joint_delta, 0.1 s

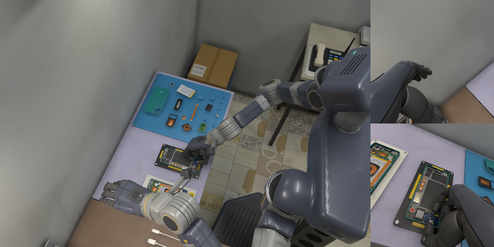R joints 27 41 -92 103 19 -76 77, 403 44 831, -15 26 -95, 99 6 -14, 13, tips 18 26 107, 18 65 108, 7 44 67, -10 42 60, -21 41 54. L joints 92 85 -57 110 82 -73 17, 453 390 1157, 26 0 -97, -97 0 -26, 96, tips 15 12 123, 21 -106 124, 4 -106 125, -12 -107 122, -28 -104 102. Torso joints 585. Base. Camera 195 613 2029, 23 -50 -84, -88 -48 4

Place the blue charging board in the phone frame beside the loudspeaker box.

R550514490531516509463495t499504498i500496498m500499505r500499504l500499504 L500501500501500500501500 B500500500
